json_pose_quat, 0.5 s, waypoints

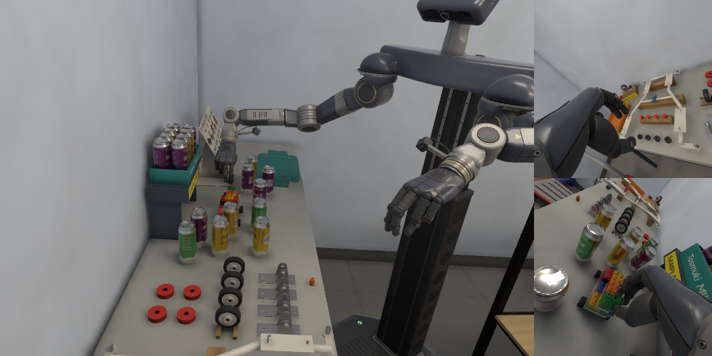R 450 -513 961, -1 1 -100, 61 79 0, 7, tips 16 36 124, 25 60 126, 6 56 125, -10 43 56, -22 41 51. L 493 268 1193, 37 0 -93, -93 0 -37, 41, tips 15 -19 124, 24 -75 126, 7 -75 126, -10 -40 66, -21 -39 60. Base. Camera 1070 632 1568, -52 -75 -42, -84 54 6
{"right": {"position": [0.450, -0.513, 0.961], "rotation": [0.006, -0.325, -0.946, -0.002], "gripper": 0.007, "thumb": [0.016, 0.036, 0.124], "index": [0.025, 0.060, 0.126], "middle": [0.006, 0.056, 0.125], "ring": [-0.010, 0.043, 0.056], "little": [-0.022, 0.041, 0.051]}, "left": {"position": [0.493, 0.268, 1.193], "rotation": [0.135, -0.694, 0.694, -0.133], "gripper": 0.041, "thumb": [0.015, -0.019, 0.124], "index": [0.024, -0.075, 0.126], "middle": [0.007, -0.075, 0.126], "ring": [-0.010, -0.040, 0.066], "little": [-0.021, -0.039, 0.060]}, "base": [0.000, 0.000, 0.000]}

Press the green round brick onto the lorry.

{"right": {"position": [0.448, -0.514, 0.954], "rotation": [-0.009, -0.307, -0.952, 0.005], "gripper": 0.000, "thumb": [0.017, 0.046, 0.121], "index": [0.023, 0.053, 0.124], "middle": [0.006, 0.054, 0.124]}, "left": {"gripper": 0.042, "thumb": [0.015, -0.018, 0.124], "middle": [0.006, -0.075, 0.126], "little": [-0.021, -0.039, 0.059]}}
